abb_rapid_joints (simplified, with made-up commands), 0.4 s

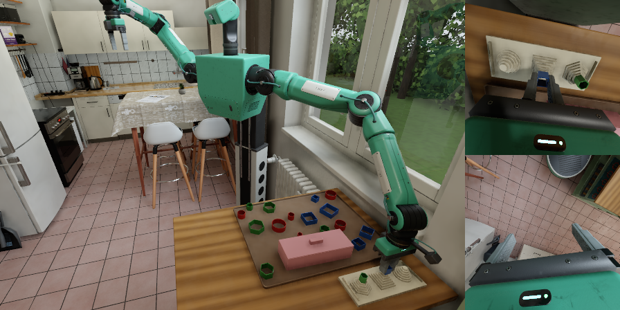R joints 5 128 23 103 -45 104 -154, 397 -418 709, 0 0 -100, 0 100 0, 110. L joints 6 85 -53 54 -63 51 12, 287 863 77, -1 0 -100, 82 -57 -1, 19. Torso joints 853. Base. Camera 996 850 757, -66 -60 -45, -66 75 -2
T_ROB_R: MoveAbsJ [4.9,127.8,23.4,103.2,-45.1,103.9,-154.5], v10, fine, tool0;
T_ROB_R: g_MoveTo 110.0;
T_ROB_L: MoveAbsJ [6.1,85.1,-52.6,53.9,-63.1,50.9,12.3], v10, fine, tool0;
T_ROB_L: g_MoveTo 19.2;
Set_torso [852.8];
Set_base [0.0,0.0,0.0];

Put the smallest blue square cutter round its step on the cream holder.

T_ROB_R: MoveAbsJ [4.8,127.9,23.5,103.2,-45.0,103.9,-154.4], v10, fine, tool0;
T_ROB_L: MoveAbsJ [5.7,84.5,-52.4,53.0,-61.6,50.6,10.8], v20, fine, tool0;
T_ROB_L: g_MoveTo 13.2;
